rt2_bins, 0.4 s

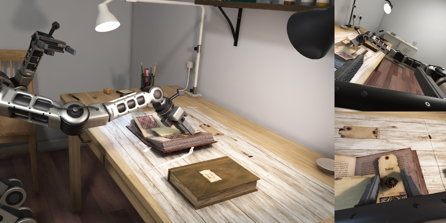R 730 -386 58, 68 -19 -71, 1 -96 27, 45. L 384 62 303, 12 -99 -7, -96 -14 24, 110. Camera 31 -1240 516, 54 77 -33, 83 -55 7

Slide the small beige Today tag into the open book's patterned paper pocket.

0 127 128 128 129 127 128 154 128 128 128 128 128 128 0
